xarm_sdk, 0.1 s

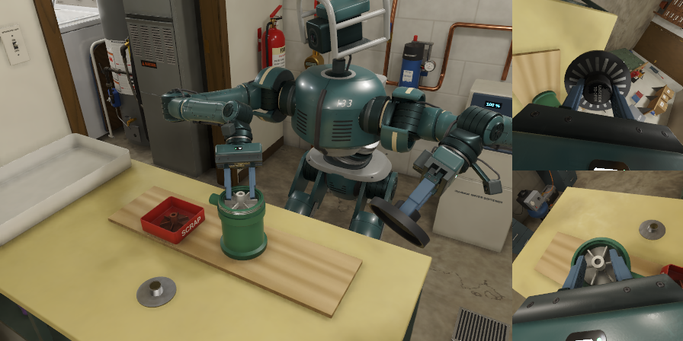R 515 -27 169, 62 43 -65, 56 -83 -1, 44. L 528 349 265, 73 -34 -60, 66 12 74, 46. Base. Camera 1172 463 730, -71 -48 -52, -54 84 -4
right.set_servo_cartesian([514.5, -26.9, 168.7, -179.2, -49.2, 33.4])
right.set_gripper_position(338)
left.set_servo_cartesian([528.0, 348.9, 265.3, 128.9, 18.1, 79.3])
left.set_gripper_position(358)
base.move(0.0, 0.0, 0.0)

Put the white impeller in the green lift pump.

right.set_servo_cartesian([514.5, -26.8, 169.9, -179.3, -49.2, 33.5])
left.set_servo_cartesian([527.7, 349.0, 265.5, 128.9, 18.1, 79.3])
left.set_gripper_position(283)
base.move(0.1, -0.1, 0.0)
